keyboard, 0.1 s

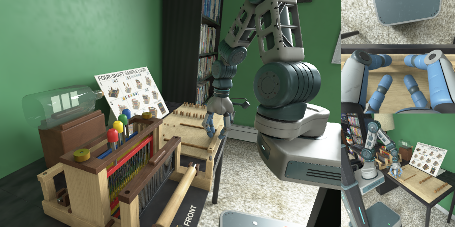R 202 343 745, 0 100 0, -93 0 -37, 39, tips 0 -29 158, 29 0 157, 0 29 158, -29 0 158. Base. Camera 388, 1 33 94, 100 -2 0

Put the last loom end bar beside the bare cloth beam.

> f2
